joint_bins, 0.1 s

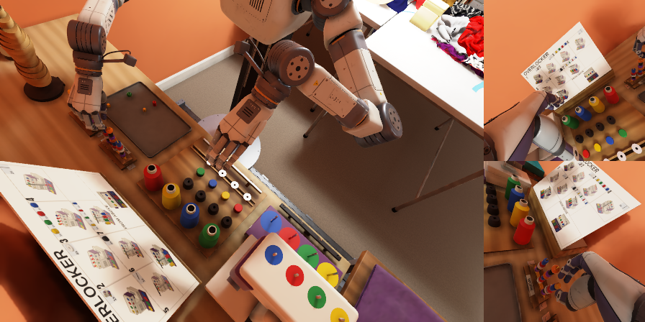R joints 54 28 -61 84 53 -59 8, 630 -68 902, 0 0 -100, 77 64 0, 19, tips 15 30 124, 24 64 126, 6 64 125, -10 41 64, -21 39 59. L joints 43 62 -30 126 55 -90 45, 500 290 1074, 0 0 -100, -100 0 0, 96, tips 15 12 123, 21 -106 124, 4 -106 125, -13 -107 122, -28 -104 102. Torso joints 745. Base. Camera 790 448 1550, -50 -19 -85, -65 73 22

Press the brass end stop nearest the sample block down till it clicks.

128 128 128 128 128 128 128 52 128 128 128 128 128 128 128 128 128 128 127 128 128 128 128 128 128 128 128 128 128 128 255 128 128 128 128 128 128 128 128 128 128 128 128 128 128 128 128 128 128 128
